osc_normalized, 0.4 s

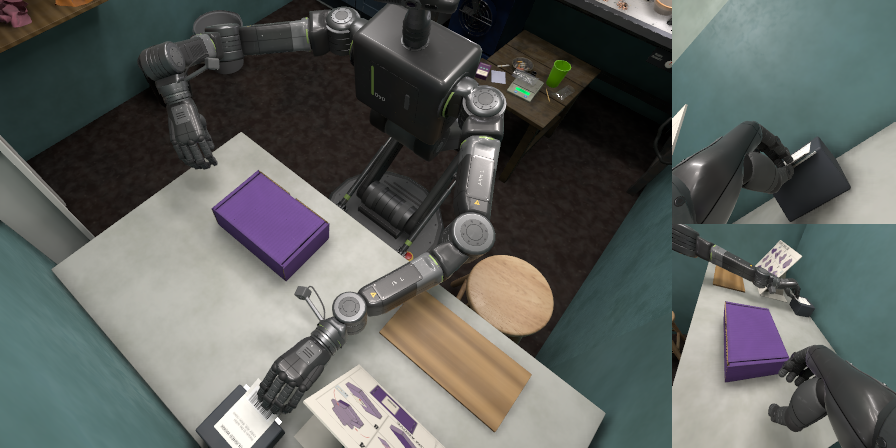R 558 -206 998, -12 18 -98, 60 80 8, 41, tips 15 19 124, 22 75 125, 4 75 126, -12 76 122, -27 77 109. L 845 286 944, 79 0 -61, -61 1 -79, 0, tips 15 -41 123, 21 -53 125, 3 -54 126, -13 -52 122, -28 -50 109. Base. Camera 865 450 1804, -39 -32 -86, -67 74 2

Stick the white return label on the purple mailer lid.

[0.007, 0.000, -0.004, 0.000, 0.000, 0.000, 0.14, 0.000, 0.000, 0.000, 0.000, 0.000, 0.000, 0.000, 0.000, 0.000, 0.000, 0.000, 0.000, 0.000, 0.000, 0.000, -0.076, 0.002, 0.137, 0.000, 0.000, 0.000, 1.00, 0.000, 0.000, 0.000, 0.000, 0.000, 0.000, 0.000, 0.000, 0.000, 0.000, 0.000, 0.000, 0.000, 0.000, 0.000, 0.000, 0.000, 0.000]
